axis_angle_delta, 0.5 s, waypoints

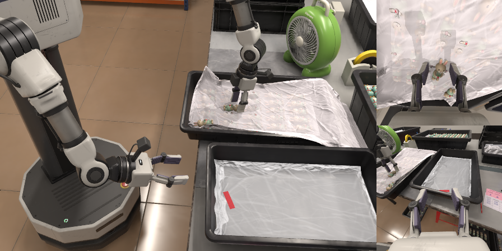R 683 98 173, 37 86 -34, 92 -39 0, 56. L 507 502 53, -5 -13 -99, 92 -39 0, 48. Camera 1131 -235 890, -55 45 -71, 63 77 0

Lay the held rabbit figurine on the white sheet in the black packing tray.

right position: 0.0 0.0 0.0
left position: 0.0 0.0 6.2; rotation: 0.79 -0.55 0.27 0.1
